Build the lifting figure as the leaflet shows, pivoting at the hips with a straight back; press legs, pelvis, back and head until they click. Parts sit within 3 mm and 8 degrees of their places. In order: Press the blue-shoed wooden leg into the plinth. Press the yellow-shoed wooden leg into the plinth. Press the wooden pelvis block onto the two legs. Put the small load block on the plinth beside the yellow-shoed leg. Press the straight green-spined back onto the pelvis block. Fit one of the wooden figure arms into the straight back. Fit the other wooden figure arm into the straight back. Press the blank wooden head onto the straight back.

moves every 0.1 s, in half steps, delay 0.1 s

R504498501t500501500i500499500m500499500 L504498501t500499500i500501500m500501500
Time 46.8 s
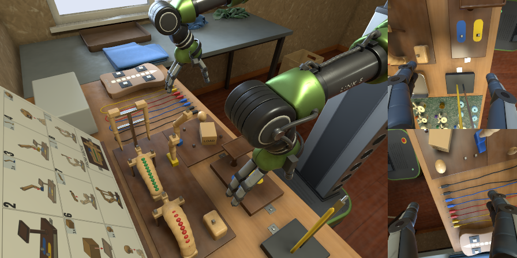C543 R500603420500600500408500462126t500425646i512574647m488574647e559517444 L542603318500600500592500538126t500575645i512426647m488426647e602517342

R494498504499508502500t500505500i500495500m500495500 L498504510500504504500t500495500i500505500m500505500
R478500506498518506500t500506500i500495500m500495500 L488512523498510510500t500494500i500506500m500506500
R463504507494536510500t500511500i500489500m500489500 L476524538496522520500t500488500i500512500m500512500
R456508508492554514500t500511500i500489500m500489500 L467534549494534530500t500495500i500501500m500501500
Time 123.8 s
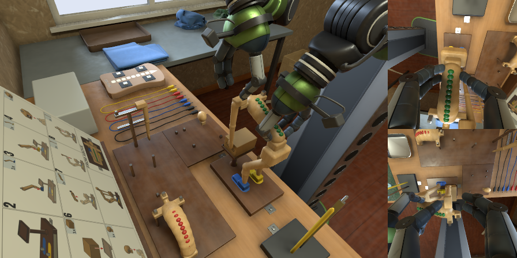C543 R521560351499600499445500583040t500471645i512528647m488528647e562540427 L548579335501599517413509452027t500521643i512479645m488475646e646541350

R391532565487502501500t500500501
R388544571488502502500
R388550573488504504500
R388552573488504504500
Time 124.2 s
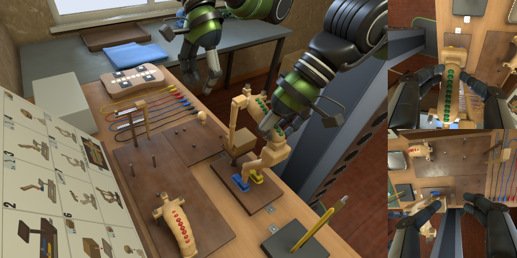C543 R504565360499600492446506584040t500471646i512528647m488529647e559540430 L548579335501599517413509452027t500521643i512479645m488475646e646541350

R390552573488504504500
R391554574487504505500
R395554571487504505500
R401550567489504506500
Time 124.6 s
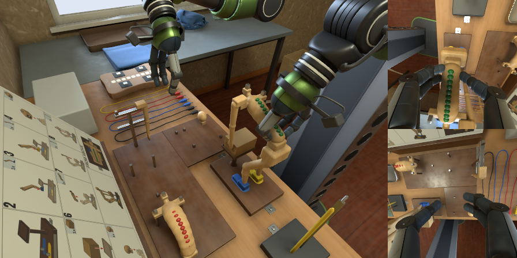C543 R482576374496598482448513584040t500471646i512528647m488529647e552539434 L548579335501599517413509452027t500521643i512479645m488475646e646541350

R415544558490504504500
R433540546492504503500
R453538530494502504500
R467534517497502503500
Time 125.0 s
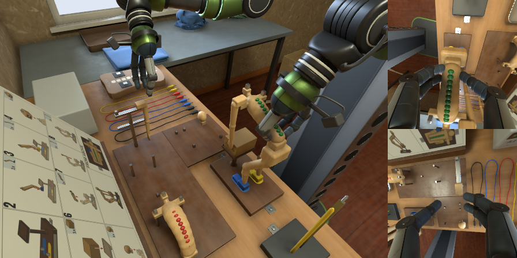C543 R469584383494597477449517584040t500471646i512528647m488529647e545537436 L548579335501599517413509452027t500521643i512479645m488475646e646541350

R484522508
R494510504
hold
Lt500476490i500519494m500526490
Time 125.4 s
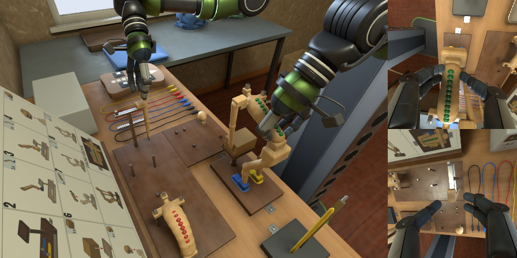C543 R466587384494597476450517585040t500471646i512528647m488529647e544537436 L548579335501599517413509452027t500521643i512479645m488475646e646541350

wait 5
R500512496
R499526491499498502500
R499534491
R499532491t500504500i500496500m500496500
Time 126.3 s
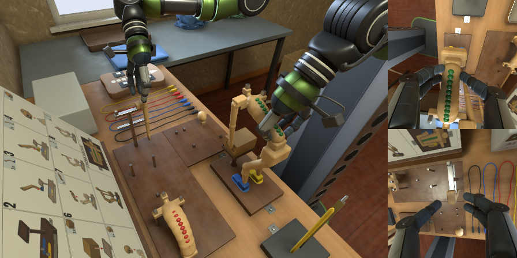C543 R466590383493597476449517584040t500471646i512528647m488529647e543536436 L548579335501599517413509452027t500521643i512479645m488475646e646541350

R499526493t500508498i500495499m500494499
R500522494t500504500i500497500m500496500
R502514496t500505500i500495500m500495500
R501508498t500507500i500492500m500491500
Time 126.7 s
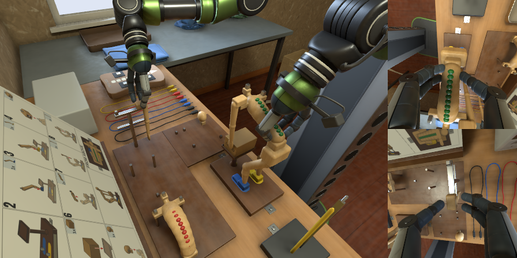C543 R466594382493597476449517584030t500477645i512524646m488524647e543536436 L548579335501599517413509452027t500521643i512479645m488475646e646541350

Rt500503499i500498499m500497499
R501502498t500511496i500492498m500491497
R503502499t500499500i500494500m500495500
Ri500491501m500497501
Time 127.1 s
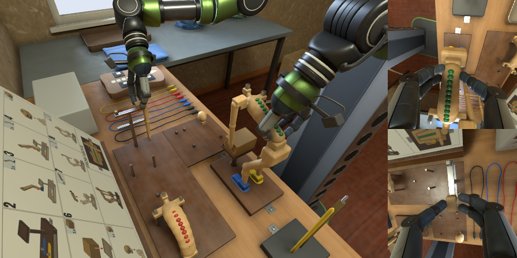C543 R466595381493597476449517584016t500483644i512516645m488516645e543536435 L548579335501599517413509452027t500521643i512479645m488475646e646541350

Rt500503500i500499500m500499500
R502496501t500517493i500493496m500491496
R502494501t500526487i500484491m500482491
R502488501t500525487i500481491m500480491
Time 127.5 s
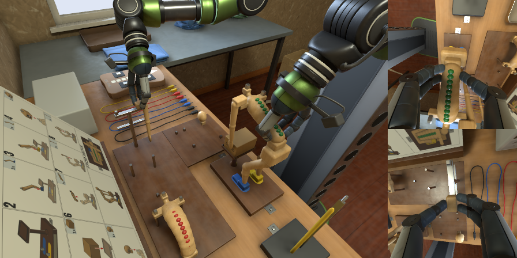C543 R466595381493597476449517584013t500484644i512515645m488515646e543536435 L548579335501599517413509452027t500521643i512479645m488475646e646541350

R502482501t500525487i500479490m500479490
R502474501i500479491
R502470501t500524488
R502476501
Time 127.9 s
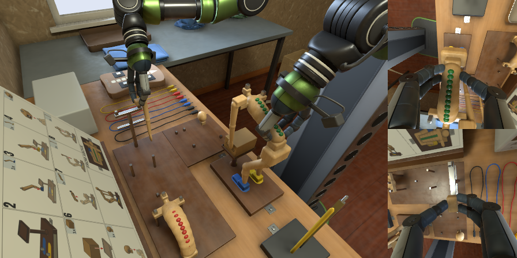C543 R466592381493597476449517584012t500485643i512515645m488515645e543536436 L548579335501599517413509452027t500521643i512479645m488475646e646540350

R500484500
R500492500
hold
hold
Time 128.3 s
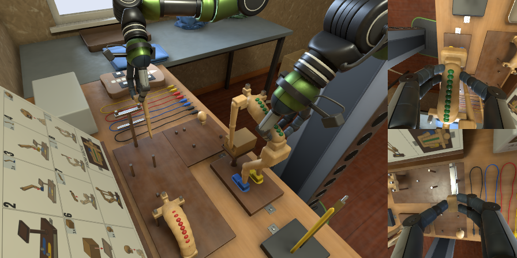C543 R466590381493597476449517584012t500485643i512515645m488515645e543536436 L548579335501599517413509452027t500521643i512479645m488475646e646541350

hold
R516492502501500498500
R534488506503502497500
R559492509504502495500
R578500511506502496500
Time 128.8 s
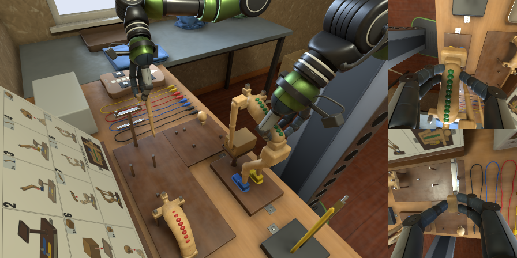C543 R471588382494597478450517585012t500485643i512515645m488515645e547538436 L548579335501599517413509452027t500521643i512479645m488475646e646541350

R604502511509500495500
R624498504510500496500
R639480493509500499500
R644462482507500503500
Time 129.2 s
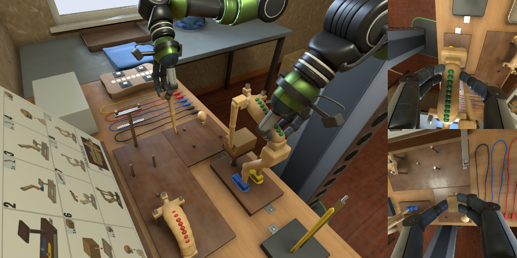C543 R490588383496598483450513586012t500485643i512515645m488515645e564542441 L548579335501599517413509452027t500521643i512479645m488475646e646541350

R643446473505500504500
R641440468505498504500
R642440466504498502500
R645446469
